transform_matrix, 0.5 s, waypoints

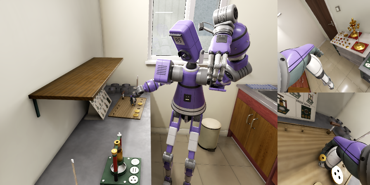R -157 -546 23, -1 -2 -100, -57 -82 2, 21, tips 15 27 124, 23 63 125, 6 62 125, -10 40 61. L 586 121 620, 0 0 -100, -100 0 0, 96, tips 15 12 123, 21 -106 124, 4 -106 125, -13 -107 122. Base. Camera 1231 105 783, -85 -36 -38, -39 92 0
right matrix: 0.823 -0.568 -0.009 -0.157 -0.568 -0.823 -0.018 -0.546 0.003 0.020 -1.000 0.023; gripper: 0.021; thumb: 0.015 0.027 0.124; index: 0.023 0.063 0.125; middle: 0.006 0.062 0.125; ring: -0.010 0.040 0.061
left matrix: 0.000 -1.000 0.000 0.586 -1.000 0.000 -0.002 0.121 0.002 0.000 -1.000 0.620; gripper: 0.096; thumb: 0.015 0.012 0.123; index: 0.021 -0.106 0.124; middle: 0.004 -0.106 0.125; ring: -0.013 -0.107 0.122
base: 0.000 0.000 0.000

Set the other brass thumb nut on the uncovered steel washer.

right matrix: 0.823 -0.568 -0.008 -0.152 -0.568 -0.823 -0.018 -0.545 0.003 0.020 -1.000 0.033; gripper: 0.006; thumb: 0.016 0.041 0.120; index: 0.023 0.057 0.123; middle: 0.006 0.056 0.122; ring: -0.009 0.041 0.057
left matrix: 0.001 -1.000 0.000 0.586 -1.000 -0.001 0.000 0.122 0.000 0.000 -1.000 0.620
